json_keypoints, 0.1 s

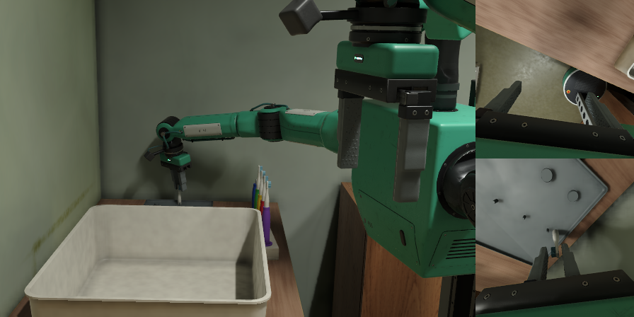R 431 -880 68, -19 -11 -98, 52 -86 0, 23. L 432 487 474, 0 0 -100, 0 -100 0, 110. Base. Camera 685 968 606, -23 -95 -23, -97 23 2
{"right": {"points": [453.6, -867.5, 185.7, 420.1, -861.7, 68.6, 442.6, -898.9, 68.4]}, "left": {"points": [431.9, 487.5, 593.6, 431.6, 422.5, 473.6, 431.5, 552.5, 473.6]}, "base": [0.0, 0.0, 0.000]}

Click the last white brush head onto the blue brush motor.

{"right": {"points": [453.7, -867.4, 185.9, 426.4, -871.7, 68.7, 436.8, -888.8, 68.7]}, "left": {"points": [432.1, 487.5, 593.5, 431.8, 422.5, 473.5, 431.7, 552.5, 473.5]}, "base": [-0.1, 0.0, 0.000]}
